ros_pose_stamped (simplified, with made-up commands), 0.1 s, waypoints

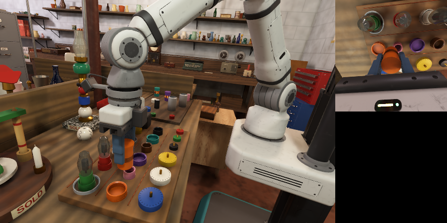R 380 474 109, 0 -1 -100, 18 -98 1, 38. Camera 167 747 340, 37 -86 -35, -90 -42 9
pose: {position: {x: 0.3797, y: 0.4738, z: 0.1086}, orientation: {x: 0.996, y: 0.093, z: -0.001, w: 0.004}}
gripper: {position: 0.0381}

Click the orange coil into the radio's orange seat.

pose: {position: {x: 0.3718, y: 0.5117, z: 0.0913}, orientation: {x: 0.995, y: 0.099, z: -0.001, w: 0.000}}
gripper: {position: 0.0002}
